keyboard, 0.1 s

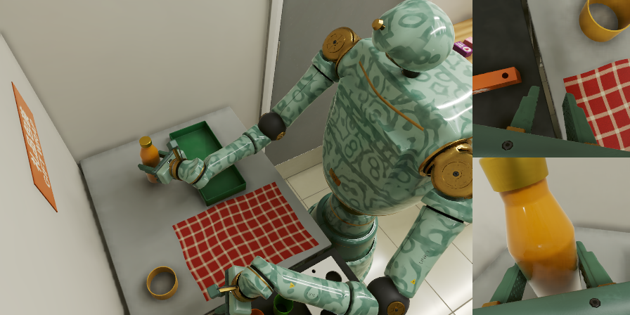R -276 918 699, -83 31 47, 49 0 87, 57. L -30 959 264, -46 89 -1, -3 0 100, 32. Base. Camera 1026, 1 79 61, 100 -1 0

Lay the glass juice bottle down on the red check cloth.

R> r12 x10
